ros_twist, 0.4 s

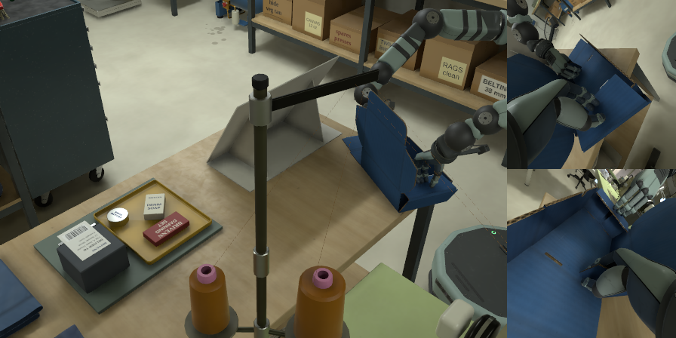R 576 -101 833, -5 3 -100, 12 99 2, 0, tips 12 35 102, 18 43 104, 3 45 103, -11 46 102. L 546 108 904, 2 15 -99, -10 98 14, 16, tips 13 -26 104, 18 -54 105, 3 -54 105, -10 -53 102. Base. Camera 1305 1030 1808, -23 -76 -61, -96 30 -1

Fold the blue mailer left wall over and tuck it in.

right_twist: {linear: {x: 0.000, y: 0.000, z: 0.000}, angular: {x: 0.00, y: 0.00, z: 0.00}}
right_gripper: {position: 0.000}
right_thumb: {thumb_x: 0.000, thumb_y: 0.000, thumb_z: 0.000}
right_index: {index_x: 0.000, index_y: 0.000, index_z: 0.000}
right_middle: {middle_x: 0.000, middle_y: 0.000, middle_z: 0.000}
right_ring: {ring_x: 0.000, ring_y: 0.000, ring_z: 0.000}
left_twist: {linear: {x: -0.002, y: 0.010, z: 0.005}, angular: {x: 0.04, y: 0.00, z: 0.01}}
left_gripper: {position: 0.023}
left_thumb: {thumb_x: 0.000, thumb_y: 0.012, thumb_z: 0.000}
left_index: {index_x: 0.000, index_y: -0.013, index_z: -0.001}
left_middle: {middle_x: 0.000, middle_y: -0.006, middle_z: 0.000}
left_ring: {ring_x: 0.000, ring_y: -0.010, ring_z: 0.000}
cmd_vel: {linear: {x: 0.000, y: 0.000}, angular: {z: 0.000}}
